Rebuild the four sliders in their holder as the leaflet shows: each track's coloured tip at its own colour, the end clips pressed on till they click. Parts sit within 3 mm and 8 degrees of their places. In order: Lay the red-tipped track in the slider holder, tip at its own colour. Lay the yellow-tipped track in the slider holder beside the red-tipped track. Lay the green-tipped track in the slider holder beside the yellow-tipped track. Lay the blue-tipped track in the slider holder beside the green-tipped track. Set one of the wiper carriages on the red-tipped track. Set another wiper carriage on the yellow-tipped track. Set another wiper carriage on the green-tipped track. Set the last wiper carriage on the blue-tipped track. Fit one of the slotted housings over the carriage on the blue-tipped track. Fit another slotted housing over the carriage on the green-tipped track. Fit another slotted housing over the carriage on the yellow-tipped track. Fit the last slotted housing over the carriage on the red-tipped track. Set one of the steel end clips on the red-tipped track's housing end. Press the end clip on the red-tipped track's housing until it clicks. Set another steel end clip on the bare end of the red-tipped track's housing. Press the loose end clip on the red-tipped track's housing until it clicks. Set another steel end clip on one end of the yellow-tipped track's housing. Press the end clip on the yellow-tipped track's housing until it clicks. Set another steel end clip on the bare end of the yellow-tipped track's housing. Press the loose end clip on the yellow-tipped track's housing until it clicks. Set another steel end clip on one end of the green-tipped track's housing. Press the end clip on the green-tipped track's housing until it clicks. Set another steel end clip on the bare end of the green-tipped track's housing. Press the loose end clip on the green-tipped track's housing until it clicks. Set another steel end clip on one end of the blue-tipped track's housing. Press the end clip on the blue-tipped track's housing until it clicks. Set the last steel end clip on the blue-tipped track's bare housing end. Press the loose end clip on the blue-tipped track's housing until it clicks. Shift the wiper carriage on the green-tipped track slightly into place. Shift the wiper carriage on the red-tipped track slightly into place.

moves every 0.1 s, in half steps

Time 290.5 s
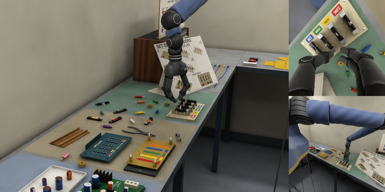C518 R539638662509600501408508461017t500480676i515519678m485519678e600493724

R488500490511526490500
R492506489509518493500
R499512494
R504514497
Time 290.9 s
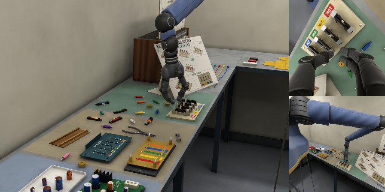C518 R538639660513599504405514471017t500480675i515519678m485519678e592496721

R506516501t500499501
R504520501
R504524499
R504524499t500497503
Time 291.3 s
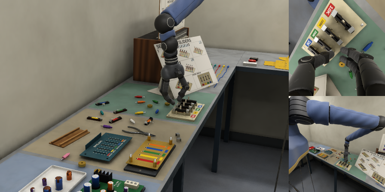C518 R538640660515599505405515471015t500481674i515519678m485519678e591497720

R504524499t500496504
hold
Rt500495504
Rt500495504
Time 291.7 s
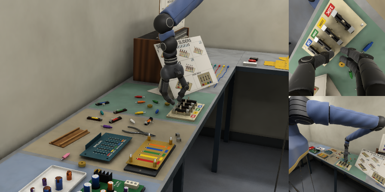C518 R538640660515599505406516471016t500481675i515519678m485519678e590497719

R504516499t500495505
R504500499t500494505
R505480495497496505500
R508456485497488505500
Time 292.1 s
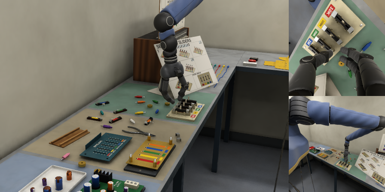C518 R537637660515599504406515469021t500476679i515519678m485519678e591497720

R506446459495474505500t500500499e505480503
R504458429494458503500t500503497
R499478411492444501500
R498492413492440501500
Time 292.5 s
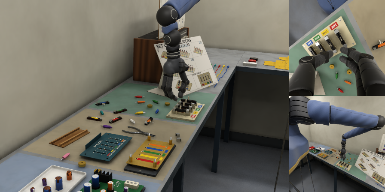C518 R538630646511599504421511440018t500478677i515519678m485519678e587495718

R499498421492440501500
R500500427492440501500
R502500431492440501500
R502498433492440501500e458506474
